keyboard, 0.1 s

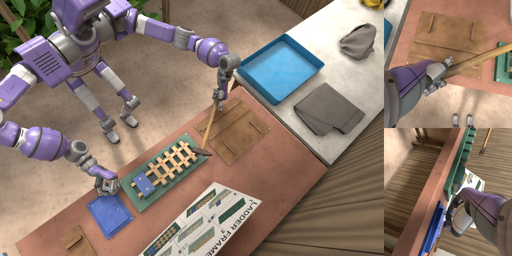R -262 939 123, 11 41 -91, 99 0 12, 0, tips 18 40 106, 20 51 108, 7 44 65, -10 42 57. L 145 895 568, -69 71 -11, -71 -66 22, 0, tips 64 -96 79, 22 -38 64, 5 -43 53, -12 -40 52. Base. Camera 1770, 7 90 42, 100 -8 0

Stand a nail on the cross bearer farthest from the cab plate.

R> r3 middle 0 0 1 ring 0 1 1
